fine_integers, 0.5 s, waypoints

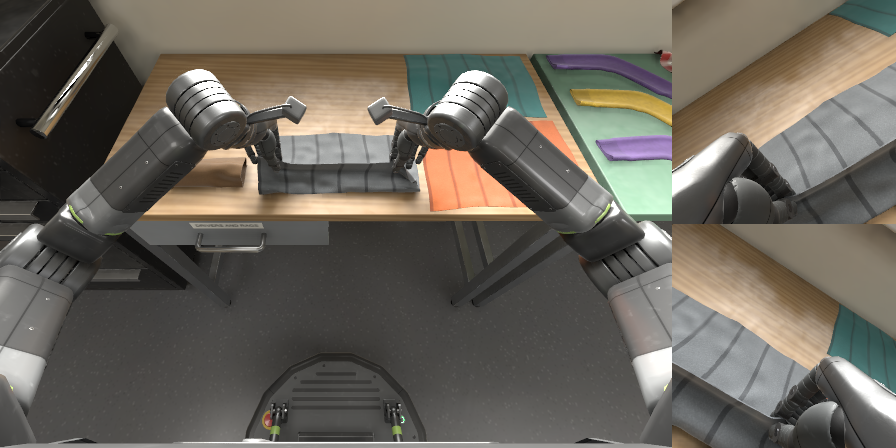R 529 -117 829, -5 14 -99, 100 0 -5, 0, tips 14 39 125, 20 51 126, 4 49 126, -12 45 121, -28 49 109. L 529 114 829, -5 -14 -99, -100 0 6, 0, tips 12 -40 125, 17 -51 125, 3 -50 126, -13 -47 122, -28 -48 110. Base. Head 0 52. Camera 133 0 1271, 50 0 -86, 0 -100 0
52895,-11699,82867,-21265,-21192,-965,0,1440,3926,12503,1995,5145,12592,393,4942,12606,-1155,4474,12074,-2759,4854,10930,52924,11440,82928,21266,-21169,927,0,1238,-4004,12471,1714,-5079,12538,322,-4954,12643,-1259,-4673,12158,-2795,-4841,10950,0,0,0,0,9066

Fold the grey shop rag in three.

55098,-11804,81060,-19954,-19394,2088,0,1784,6434,11436,1946,3657,11990,473,4118,12178,-1153,4459,12065,-2771,4924,10928,55184,11555,81016,19994,-19383,-2186,0,1724,-6412,11484,1935,-3628,11973,475,-4271,12257,-1245,-4702,12174,-2749,-4924,10949,-33,-42,-1,-22,9062
